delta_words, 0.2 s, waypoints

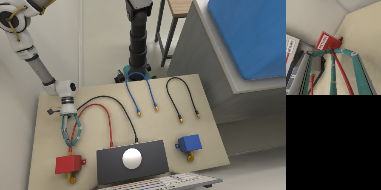R -328 809 79, 15 25 -96, -4 97 25, 7, tips 0 -10 201, 8 4 201, -9 5 201. Base. Camera 1716, 4 91 40, 100 -5 0

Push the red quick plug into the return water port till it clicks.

R right 2 up 4 near 6 tipaway 1 close 7t500506498i492495497m508495497 B500499500
